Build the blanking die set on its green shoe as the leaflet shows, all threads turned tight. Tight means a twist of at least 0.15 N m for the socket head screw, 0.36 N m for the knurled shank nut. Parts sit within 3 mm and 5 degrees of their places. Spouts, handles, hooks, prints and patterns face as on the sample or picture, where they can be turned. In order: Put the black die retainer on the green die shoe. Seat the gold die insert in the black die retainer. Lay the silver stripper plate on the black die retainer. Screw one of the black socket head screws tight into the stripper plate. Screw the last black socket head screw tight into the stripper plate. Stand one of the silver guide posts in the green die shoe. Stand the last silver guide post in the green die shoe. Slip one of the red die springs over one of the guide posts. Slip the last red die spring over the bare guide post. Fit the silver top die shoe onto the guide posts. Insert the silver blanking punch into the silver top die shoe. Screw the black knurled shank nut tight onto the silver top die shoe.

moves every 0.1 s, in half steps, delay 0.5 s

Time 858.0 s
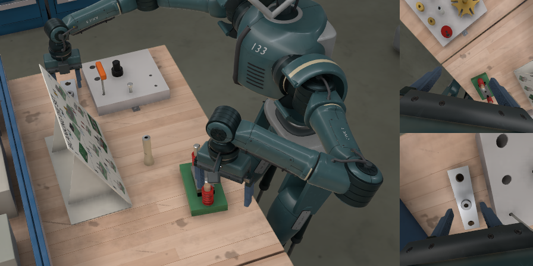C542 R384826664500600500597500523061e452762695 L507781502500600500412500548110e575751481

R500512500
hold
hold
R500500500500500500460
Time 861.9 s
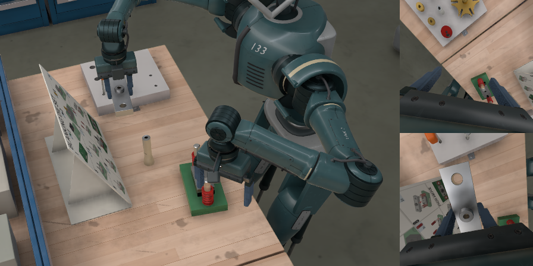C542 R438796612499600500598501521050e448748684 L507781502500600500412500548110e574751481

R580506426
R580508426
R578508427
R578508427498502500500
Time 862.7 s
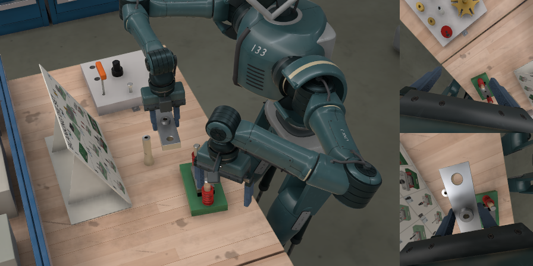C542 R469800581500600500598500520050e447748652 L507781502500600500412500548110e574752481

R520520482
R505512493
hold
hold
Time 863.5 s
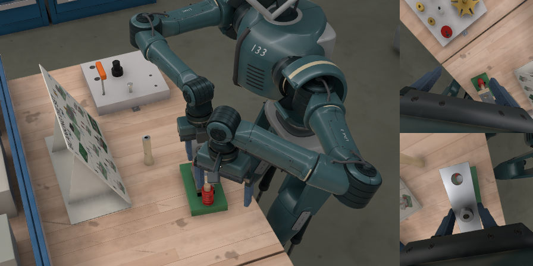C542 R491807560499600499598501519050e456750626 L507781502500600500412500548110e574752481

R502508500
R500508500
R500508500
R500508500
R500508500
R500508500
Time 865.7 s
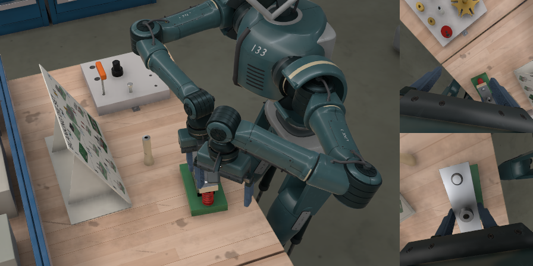C542 R491817560499600499598501519050e456756626 L507781502500600500412500548110e574752481

R500512500
hold
hold
R500506502
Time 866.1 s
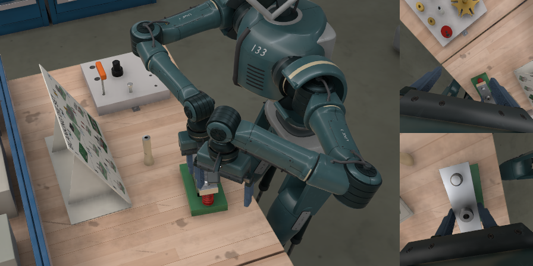C542 R491819560499600500598501519050e456757626 L507781502500600500412500548110e574752481

R500502502498500498512
hold
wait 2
R500498498500500500500
R500490498
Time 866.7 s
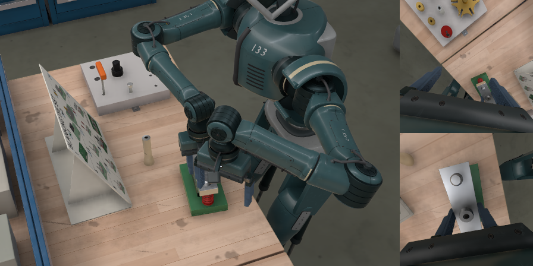C542 R491819560499600500598501519050e456757625 L507781502500600500412500548110e574752481

R500480500
R500462500
R496446504500502500500
R486440523500506500500
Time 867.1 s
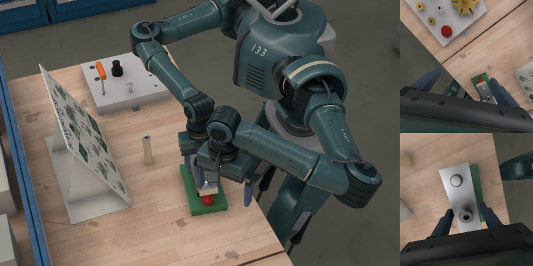C542 R491820560500600499598500519062e456757626 L507781502500600500412500548110e574752481

R474448547500510500468
R462466568500516500500
R453484583502520500500
R448496589502522500500
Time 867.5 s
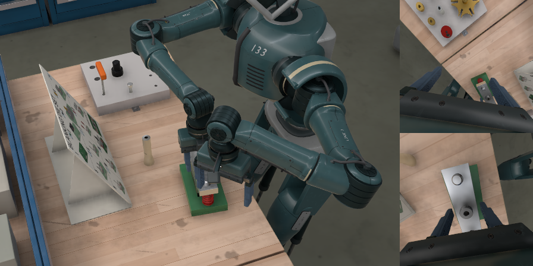C542 R491815560500600499598500519062e456755626 L507781502500600500412500548110e574752481

R448500591502522500500
R450502591502522500500
R450502589502522500500
R450502589500522498500
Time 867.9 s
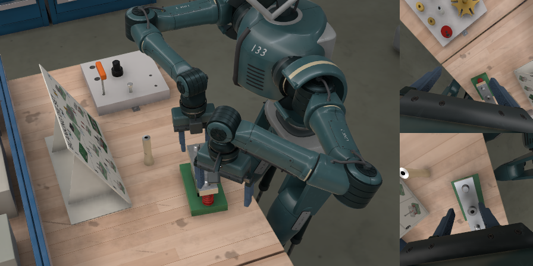C542 R486804569500600499599500511051e451749636 L507781502500600500412500548110e574752481

R450502589500522500500
R450502589502522500500
R448502589502520500500
R448504591502520500500
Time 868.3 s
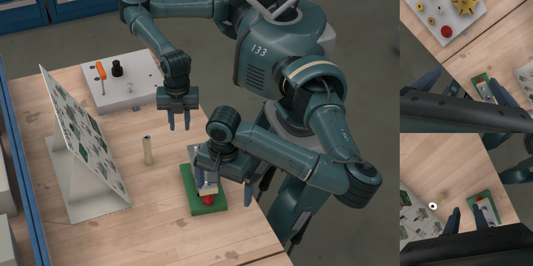C542 R474804591500600499600500493030e446749663 L507781502500600500412500548110e574752481

R450508591502522500500
R450510589502522500500e542504590
R450510587502522500500e546502582
R448510587500522500500
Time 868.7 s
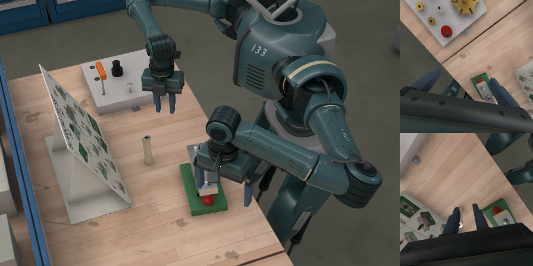C542 R465804608500600499598500478030e447750681 L507781502500600500412500548110e574752481

R448512589500522500500
R450512589502520502500
R452512587502520502500
R457518576502518500500
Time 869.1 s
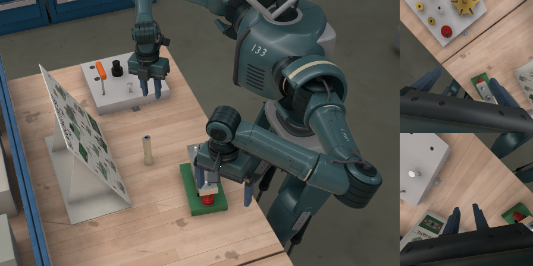C542 R454806628501600500593499463030e455752703 L507781502500600500412500548110e574752481

R464522564502516500500
R476524542500510500500
R488522521500506500500
R495514507
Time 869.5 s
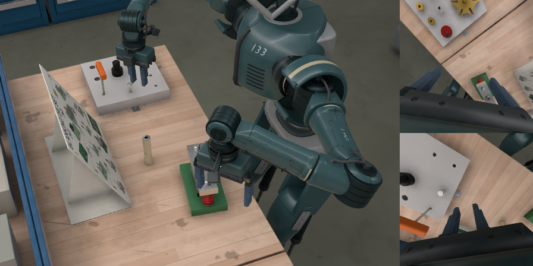C542 R443808647500600500586499449030e466754718 L507781502500600500412500548110e574752481

R498506502
hold
hold
hold
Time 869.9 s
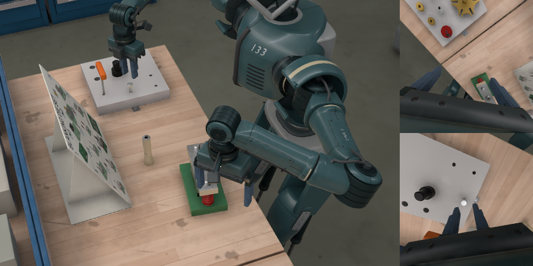C542 R435812661501600500579499439030e474756725 L507781502500600500412500548110e574752481

R498508498500500502500
R498520496
R500530496
R498536498
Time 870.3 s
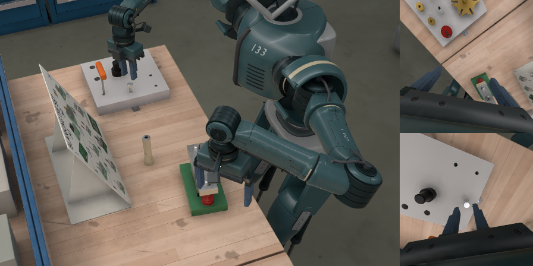C542 R435814662501600500579499438030e474756725 L507781502500600500412500548110e574752481

R498532498
R500522500
R500510500
hold
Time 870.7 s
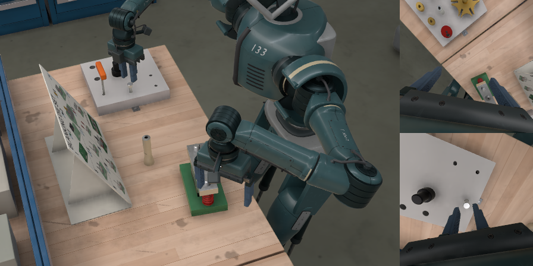C542 R435817662500600500579500438030e474756725 L507781502500600500412500548110e574752481

hold
R500500500498500500495
hold
R500500500500500500495
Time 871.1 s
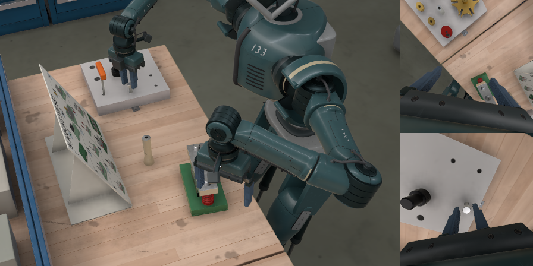C542 R434823662500600500579500438030e473758725 L507781502500600500412500548110e574752481

hold
R500500500500500500495
hold
R500500500500500500495
